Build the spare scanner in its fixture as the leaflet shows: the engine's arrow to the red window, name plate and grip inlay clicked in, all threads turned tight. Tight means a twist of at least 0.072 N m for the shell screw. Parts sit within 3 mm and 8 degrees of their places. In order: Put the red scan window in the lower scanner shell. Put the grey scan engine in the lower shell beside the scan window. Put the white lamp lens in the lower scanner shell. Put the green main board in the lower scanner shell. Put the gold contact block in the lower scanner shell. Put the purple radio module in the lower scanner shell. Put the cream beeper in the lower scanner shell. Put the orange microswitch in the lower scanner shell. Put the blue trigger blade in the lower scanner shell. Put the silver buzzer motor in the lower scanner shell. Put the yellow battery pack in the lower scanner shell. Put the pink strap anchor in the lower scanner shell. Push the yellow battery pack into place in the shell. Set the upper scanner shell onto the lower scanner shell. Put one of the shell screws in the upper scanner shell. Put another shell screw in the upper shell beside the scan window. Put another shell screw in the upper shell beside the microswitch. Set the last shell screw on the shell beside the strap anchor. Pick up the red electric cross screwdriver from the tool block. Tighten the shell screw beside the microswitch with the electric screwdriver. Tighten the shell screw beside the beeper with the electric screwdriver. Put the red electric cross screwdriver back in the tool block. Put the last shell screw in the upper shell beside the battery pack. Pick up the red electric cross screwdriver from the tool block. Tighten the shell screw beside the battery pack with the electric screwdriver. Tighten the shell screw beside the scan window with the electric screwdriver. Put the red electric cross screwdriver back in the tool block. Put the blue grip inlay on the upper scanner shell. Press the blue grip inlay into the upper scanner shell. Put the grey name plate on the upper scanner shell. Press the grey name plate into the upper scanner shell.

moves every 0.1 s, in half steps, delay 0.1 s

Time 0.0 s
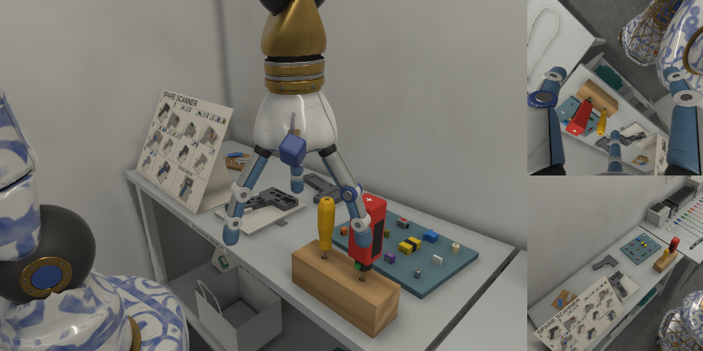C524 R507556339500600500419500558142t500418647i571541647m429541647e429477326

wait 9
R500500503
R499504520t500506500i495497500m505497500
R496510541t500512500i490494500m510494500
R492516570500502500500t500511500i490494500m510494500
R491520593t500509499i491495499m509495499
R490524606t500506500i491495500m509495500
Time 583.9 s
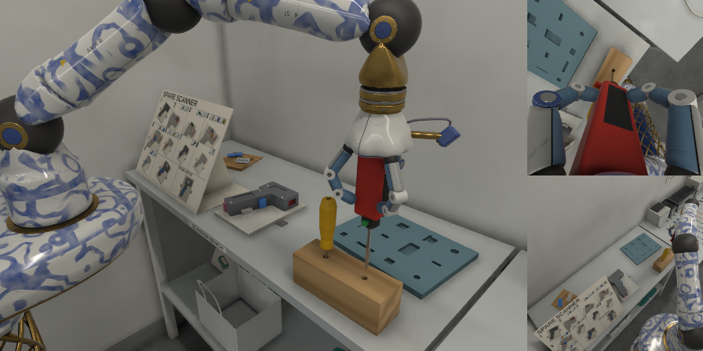C524 R537569369499600501426500433044t500468634i525511632m476518633e465495403

hold
hold
R499498502
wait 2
R500502500500502500500
R499508502500504500500
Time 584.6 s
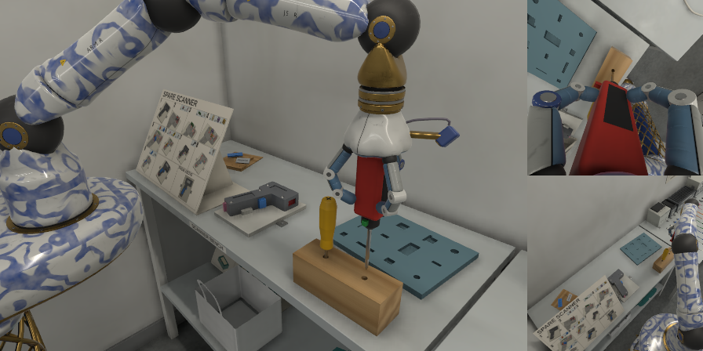C524 R537569369499600500425499434044t500468634i525511632m476518633e465495403

R498510504500504500500
R496510503500504500500i474483478m528486478
R497510501500506500500
R497510501
R499510502500502500500
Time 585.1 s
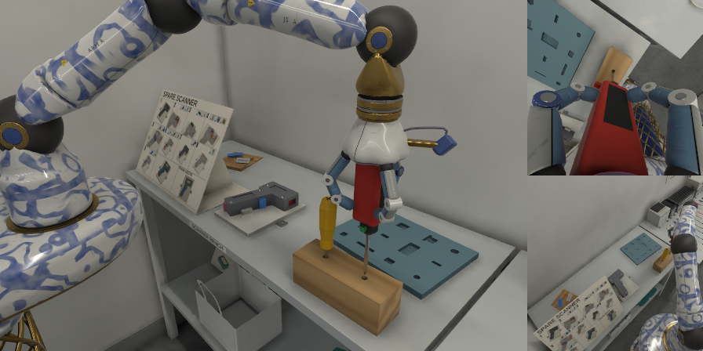C524 R537573369499600500422499437044t500468634i526511632m477519633e465495404

R499508502
R500510500
R500510500
R500506500
hold
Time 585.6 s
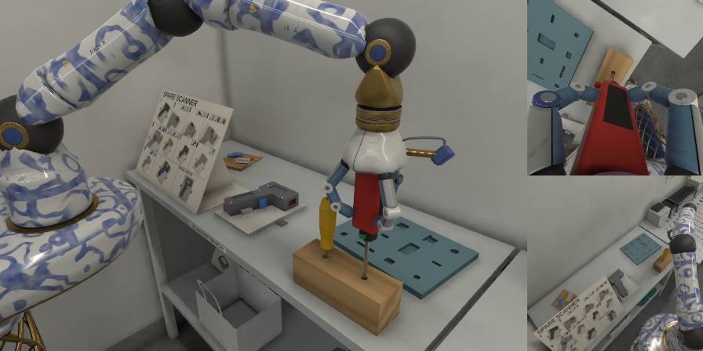C524 R537576370499600500422499438044t500468634i526511632m477519633e466496404

hold
hold
R498514499
R498530499
R500544500
R499550502
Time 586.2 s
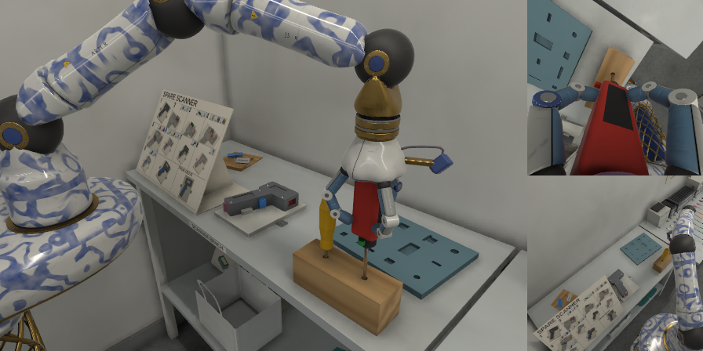C524 R537580369499600500422499438044t500468634i526511632m478519633e467497405

R499542502
R500528500
R500512500
hold
hold
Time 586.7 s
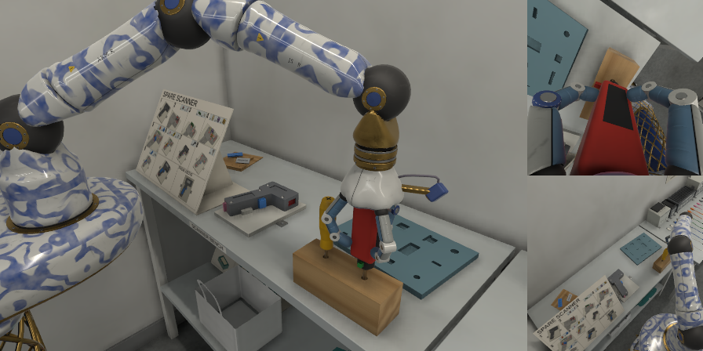C524 R537590370499600500422499438044t500468634i526511632m478519633e469501405

R498498499t500518491i478486484m522488485
Rt500506498i491495496m508495496
Rt500499500i500500501m500500501
Rt500499501i501501500m499501500
Rt500498503i501501500m498501500
Ri501501499m498501499
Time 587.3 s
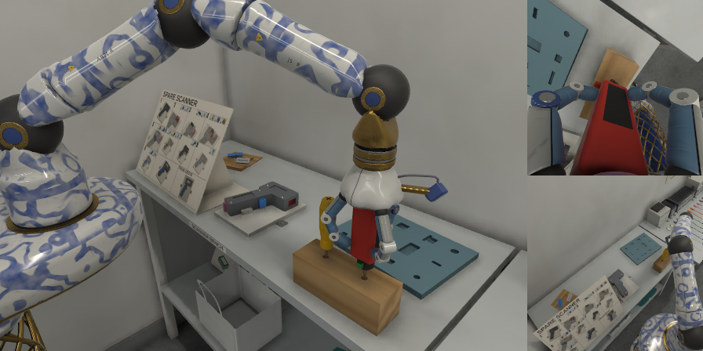C524 R537589369499600500422499438048t500466635i528511633m476520634e469501405

Rt500494507i505504506m494503504
Rt500491509i511510513m488503510
Rt500493508i508508512m490501510
Rt500498502i504505506
Rt500500499m498498502
Rt500501498i499501500
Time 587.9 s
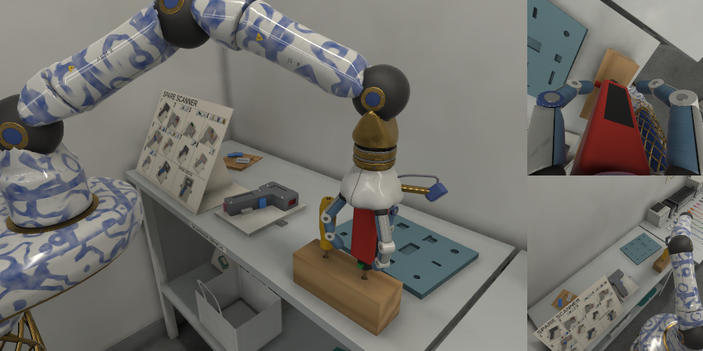C524 R537590369499600500422499438069t500457646i538520645m464523644e469501405

hold
hold
hold
hold
R500496500
R500482500
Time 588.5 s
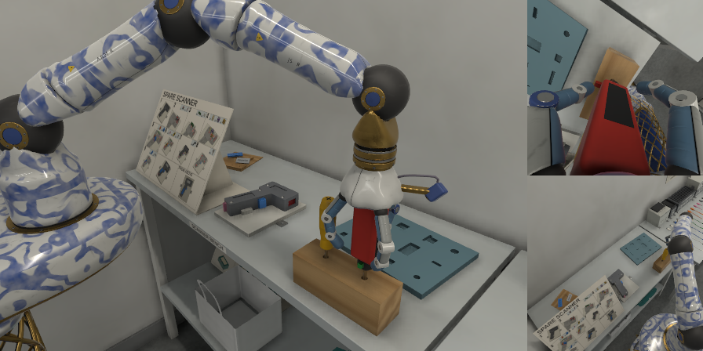C524 R537589369499600500422499438069t500458644i537521644m463522644e469501405

R500462500
R500434500
R500410500
R500406500
R500418500
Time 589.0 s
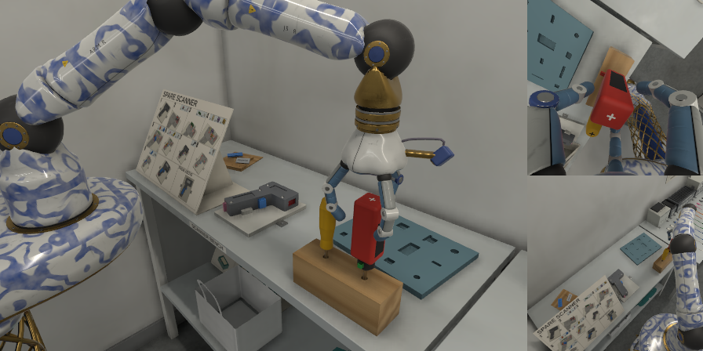C524 R537573370500600500422500438069t500458644i537521644m463522644e466496404

R500442500
R500464500
R500484500
hold
hold
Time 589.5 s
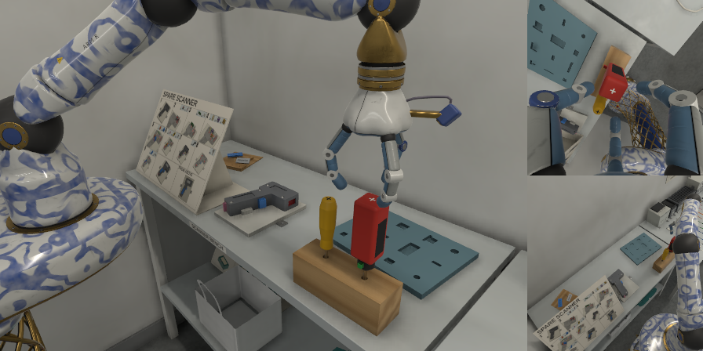C524 R537562370499600500422499438069t500458644i537521644m463522644e464493403

hold
hold
R494500517500498500500t500504495i495497493m505497493
R486502538500496500500t500509491i490494488m510494488
R474504565500494500500t500511489i490494489m510494489
R466506586500492500500t500510493i491495494m509494494
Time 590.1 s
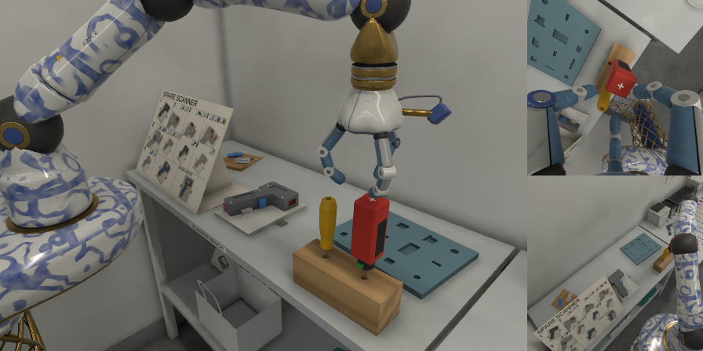C524 R535562375499600500423500436053t500465638i529517636m471517636e462490406

R463510598500492500500i497499498m503498498
R463514598499492502500t500503499i496498500m504498500
R463518596499490502500t500503499m502499500e463480555
R464522594500490500500t500498502i492495497m508495497
R463528596500490500500t500500501i499499500m501499500
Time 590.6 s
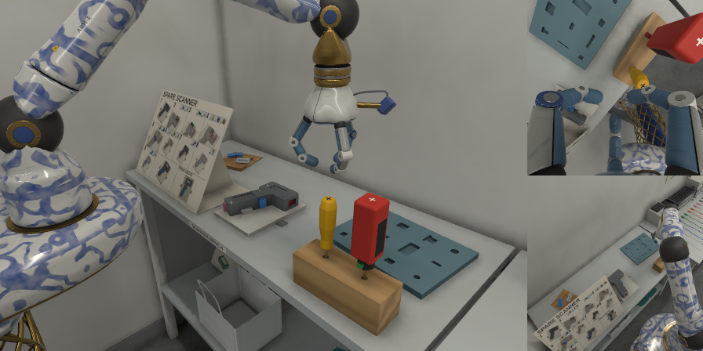C524 R525567401500600500429500430036t500474633i523513633m478513633e451482421

R464530594499492502500t500501499
R467532593501492503500
R466534595502490501500t500502499
R465534592500490500500
R465532592500490500500
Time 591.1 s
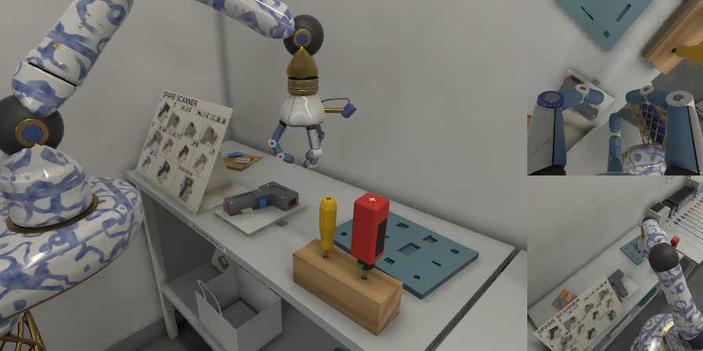C524 R516576427499600500435499424034t500474632i522512633m479512632e443480432

R465532592502492501500
R465534592502492501500
R465534592500490500500
R465534592500490500500
R465534592501492498500
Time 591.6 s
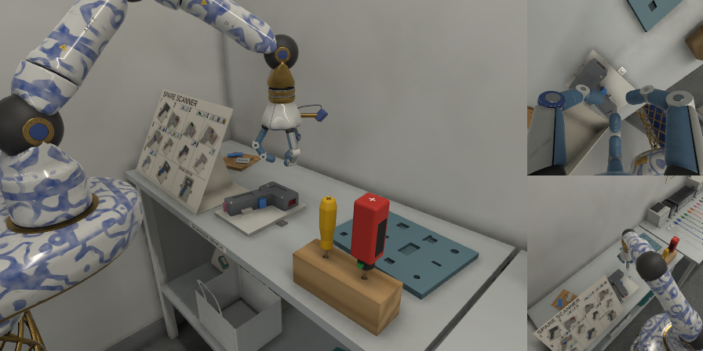C524 R506585452499600499442499419034t500475633i522512633m478512632e437482443

R466534590503492499500
R465532592502490501500
R465532592500490500500
R465534592500490500500
R465534592502492501500
